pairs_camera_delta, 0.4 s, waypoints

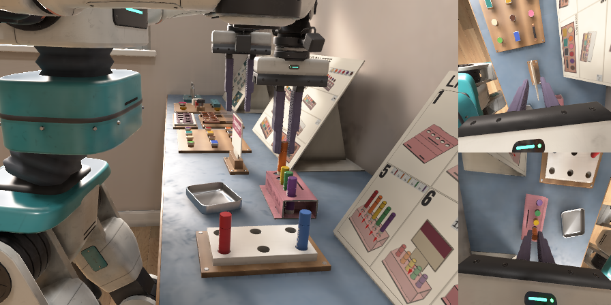R 105 -12 721, -4 96 29, -99 -1 -11, 15. L 21 -110 875, -4 96 29, 99 1 11, 32. Base. Camera 293, 4 -96 -29

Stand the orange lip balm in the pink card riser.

R: position x=+0 y=+13 z=+4 grip=-15 | L: position x=+0 y=+0 z=+0 | base forward=+0 left=+0 turn_left=+0.0
